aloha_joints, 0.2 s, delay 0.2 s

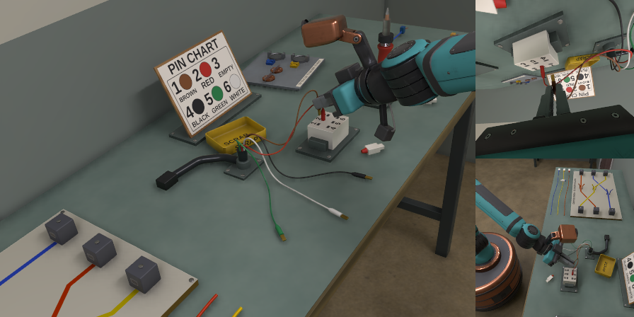R joints 28 -3 120 72 11 -81, 711 -302 108, 83 -24 -51, 25 97 -4, 7. Camera 318 500 589, 50 -66 -56, -83 -55 -10
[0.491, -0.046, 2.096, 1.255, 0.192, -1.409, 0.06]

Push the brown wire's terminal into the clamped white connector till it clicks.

[0.503, -0.039, 2.138, 1.903, 0.230, -2.073, 0.00]
